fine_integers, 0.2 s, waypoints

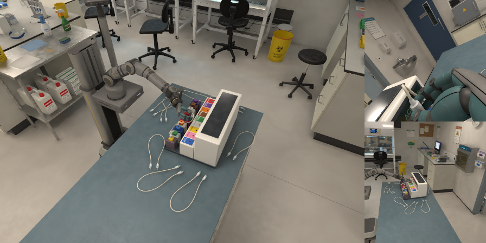R 767 -115 1086, 98 4 -21, 3 -100 -4, 8, tips 13 29 104, 20 50 105, 5 50 105. Base. Camera 1158 -914 1977, -34 60 -72, 88 48 -1
76716,-11478,108586,-24086,-45,-19357,839,1269,2929,10434,2042,5027,10498,510,5027,10514,0,0,0

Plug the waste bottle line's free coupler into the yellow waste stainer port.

78989,-10711,104699,-23858,-728,-19848,0,1443,4511,9866,1863,4330,10255,461,4291,10214,0,11,2
